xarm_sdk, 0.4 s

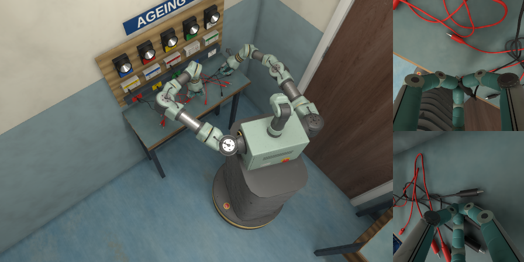R 691 38 816, 11 64 -76, -12 -76 -64, 0, tips 0 -5 149, 5 2 148, -5 3 147. L 496 269 903, 0 0 -100, 100 -7 0, 9, tips 0 16 132, 9 -5 131, -10 -6 132. Base. Camera -445 446 2298, 45 -8 -89, -24 -97 -3
right.set_servo_cartesian([691.0, 38.0, 816.4, -139.8, -0.4, -9.1])
right.set_gripper_position(0)
right.move_thumb(0.0, -5.2, 148.9)
right.move_index(5.4, 2.3, 148.3)
right.move_middle(-5.2, 2.9, 147.5)
left.set_servo_cartesian([496.2, 268.7, 903.2, 179.9, 0.1, 86.1])
left.set_gripper_position(51)
left.move_thumb(0.0, 15.6, 131.7)
left.move_index(8.6, -5.1, 131.4)
left.move_middle(-9.6, -5.6, 132.0)
base.move(0.0, 0.0, 0.0)

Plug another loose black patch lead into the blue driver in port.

right.set_servo_cartesian([693.3, 29.6, 812.5, -140.0, 0.0, -11.1])
right.set_gripper_position(273)
right.move_thumb(0.0, 26.0, 126.4)
right.move_index(-30.4, -17.0, 115.6)
right.move_middle(27.8, -15.8, 116.2)
left.set_servo_cartesian([496.5, 269.1, 903.0, 179.9, 0.1, 86.1])
left.set_gripper_position(0)
left.move_thumb(0.0, 9.2, 128.0)
left.move_index(6.8, -0.5, 128.8)
left.move_middle(-8.9, -0.5, 129.8)
base.move(0.1, 0.1, 0.0)
